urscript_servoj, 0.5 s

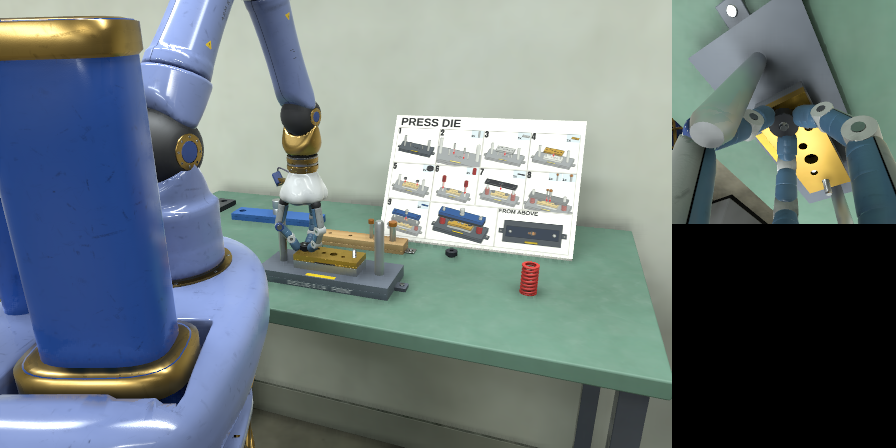R joints 28 26 -2 133 4 21 46, 345 -161 68, 0 1 -100, 18 -98 -1, 17, tips 0 -17 146, 15 8 146, -12 10 146. Torso joints 582. Base. Camera -652 -258 469, 94 3 -34, 3 -100 -3
servoj([0.4846, 0.4540, -0.0388, 2.3252, 0.0638, 0.3722, 0.8111])
rq_move(224)
set_thumb([0.000, -0.017, 0.146])
set_index([0.015, 0.008, 0.146])
set_middle([-0.012, 0.010, 0.146])
set_torso([0.582])
set_base([0.000, 0.000, 0.0000])

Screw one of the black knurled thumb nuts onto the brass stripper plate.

servoj([0.5124, 0.4468, 0.0082, 2.3264, -0.0262, 0.3725, 0.6388])
rq_move(214)
set_thumb([0.000, -0.020, 0.146])
set_index([0.017, 0.007, 0.146])
set_middle([-0.015, 0.013, 0.146])
set_base([0.000, 0.000, -0.0001])
